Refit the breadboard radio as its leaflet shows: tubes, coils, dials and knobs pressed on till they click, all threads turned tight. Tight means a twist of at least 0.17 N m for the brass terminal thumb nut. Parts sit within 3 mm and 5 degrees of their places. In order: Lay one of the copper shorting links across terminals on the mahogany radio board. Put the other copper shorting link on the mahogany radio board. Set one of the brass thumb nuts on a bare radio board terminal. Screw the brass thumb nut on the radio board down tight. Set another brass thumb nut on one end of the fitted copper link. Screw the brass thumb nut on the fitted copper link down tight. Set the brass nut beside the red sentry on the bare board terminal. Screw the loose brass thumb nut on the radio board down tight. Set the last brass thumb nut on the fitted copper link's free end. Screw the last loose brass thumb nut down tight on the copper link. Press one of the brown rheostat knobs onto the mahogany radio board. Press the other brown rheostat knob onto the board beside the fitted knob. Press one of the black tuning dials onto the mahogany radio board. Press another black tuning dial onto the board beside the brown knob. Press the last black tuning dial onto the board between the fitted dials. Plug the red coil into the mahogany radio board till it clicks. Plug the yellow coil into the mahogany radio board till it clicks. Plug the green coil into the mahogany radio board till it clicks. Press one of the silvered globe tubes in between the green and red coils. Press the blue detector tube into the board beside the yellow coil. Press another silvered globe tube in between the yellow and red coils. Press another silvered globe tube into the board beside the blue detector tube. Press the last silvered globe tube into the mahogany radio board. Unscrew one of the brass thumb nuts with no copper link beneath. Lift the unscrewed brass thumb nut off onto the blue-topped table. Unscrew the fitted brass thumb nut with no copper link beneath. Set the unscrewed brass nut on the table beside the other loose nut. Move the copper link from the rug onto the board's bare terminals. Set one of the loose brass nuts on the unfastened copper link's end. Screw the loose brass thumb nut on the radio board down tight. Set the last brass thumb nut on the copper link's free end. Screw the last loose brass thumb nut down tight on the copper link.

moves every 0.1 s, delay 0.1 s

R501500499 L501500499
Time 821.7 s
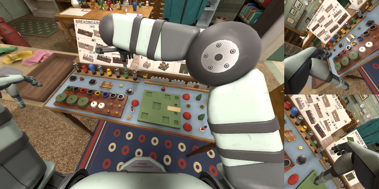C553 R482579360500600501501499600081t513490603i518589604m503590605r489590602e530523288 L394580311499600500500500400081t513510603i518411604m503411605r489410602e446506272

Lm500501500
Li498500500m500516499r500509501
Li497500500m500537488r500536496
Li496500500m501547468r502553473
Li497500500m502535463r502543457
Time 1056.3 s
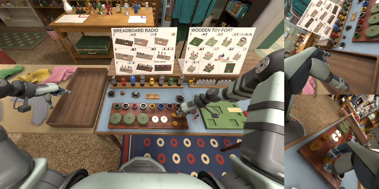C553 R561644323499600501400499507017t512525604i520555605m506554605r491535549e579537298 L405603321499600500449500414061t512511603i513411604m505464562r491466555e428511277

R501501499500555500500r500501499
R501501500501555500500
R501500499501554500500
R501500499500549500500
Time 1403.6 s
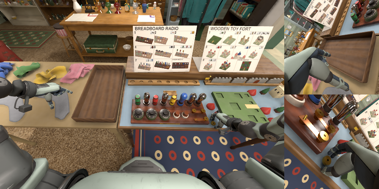C553 R609653314499600501502499600037t512514605i520564605m505564605r491534555e608540280 L406603321500600500449500414061t512511603i513411604m505464562r491466555e431511277

hold
hold
R500501500501501500500t500504500i499497500m500497500
R500500500501502500500t500507500i499493500m500493500
Rt500510500i500490500m500490500
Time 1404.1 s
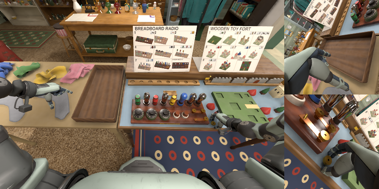C553 R609654314499600501502499600036t512515605i520563605m505564605r491534555e608540280 L406603321500600500449500414061t512511603i513411604m505464562r491466555e431511277

Rt500511500i500490500m500489500
Rt501505499i500498500m500498500
Rt501510497i499497498m500498498r500501498
Rt502516495i499494498m500496497r500500497
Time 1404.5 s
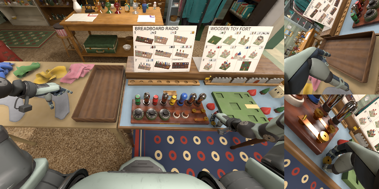C553 R609653314499600502504498600020t512522605i520555606m505554606r491534555e608540280 L406603321500600500449500414061t512511603i513411604m505464562r491466555e431511277

Rt501514495i499492497
Rt501514496i499490498m500493498r500500498
R501499499r500500498
R501493499500496500500r500500498
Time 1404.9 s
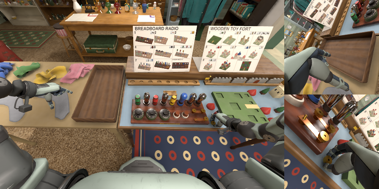C553 R609653314499600501504499600018t513525604i520556605m506555605r491534552e608540280 L406603321500600500449500414061t512511603i513411604m505464562r491466555e431511277

R501485499500491500500r500500498
R500479499500484500500
R499476500500478500500r500501498
R497474501500473500500
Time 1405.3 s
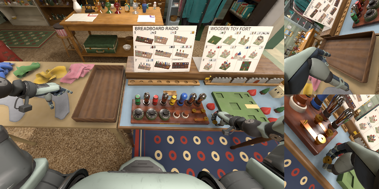C553 R608646314499600501487499599018t512524604i521555606m506554605r491534550e605534278 L406603321500600500449500414061t512511603i513411604m505464562r491466555e431511277

R494473501500471500500
R490474501500470500500r500501498
R485476502500470500500
R480482502500470500500
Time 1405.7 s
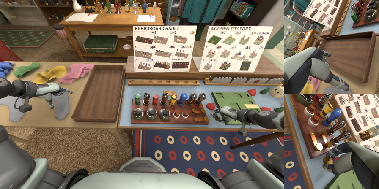C553 R606636315499600501452498587018t512524604i521555606m506554605r491535548e602529277 L406603321500600500449500414061t512511603i513411604m505464562r491466555e431511277

R476488503500470501500
R473495503500470501500
R472501503500470500500
R472506503500470500500
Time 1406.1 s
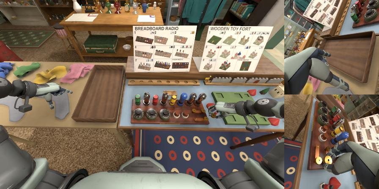C553 R596630316499600501419498558018t512524604i521555606m506554605r491536547e597527281 L406603321500600500449500414061t512511603i513411604m505464562r491466555e431511277

R473510503500470500500
R476512503500473501500
R481513502500477501500t503515496i498492497r500501500
R488514501500484500500
